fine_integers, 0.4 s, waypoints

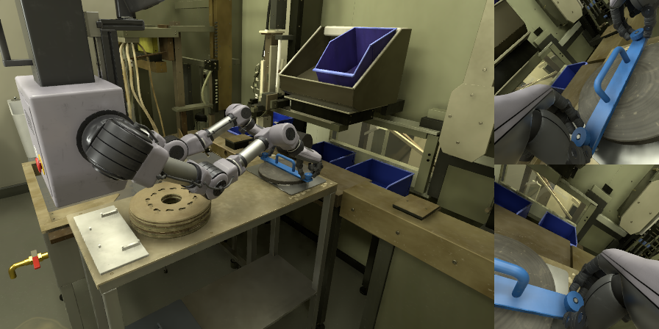R 735 -130 55, 14 0 -99, 94 -33 13, 27, tips 14 25 125, 22 68 125, 5 66 125, -11 40 60, -27 37 55. L 737 126 58, 14 0 -99, -85 51 -12, 27, tips 17 -26 124, 22 -67 125, 5 -68 125, -11 -40 61, -27 -38 55. Base. Camera -131 -846 578, 57 72 -41, 79 -61 2
73523,-13009,5460,24965,17717,1728,2674,1353,2502,12452,2232,6774,12543,500,6579,12519,-1143,4005,6004,-2705,3728,5544,73728,12550,5772,-14948,26212,-1035,2661,1691,-2590,12407,2229,-6736,12522,500,-6766,12546,-1141,-3998,6071,-2717,-3784,5549,0,0,0

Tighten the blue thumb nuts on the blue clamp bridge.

73601,-13096,5500,17677,24967,872,3202,1349,2313,12350,2228,7132,12540,500,6841,12509,-1144,4004,6159,-2706,3728,5650,73760,12437,5713,-23317,20062,-1189,3017,1698,-2439,12408,2228,-6923,12520,500,-6936,12541,-1143,-3996,6082,-2718,-3784,5654,30,0,-2
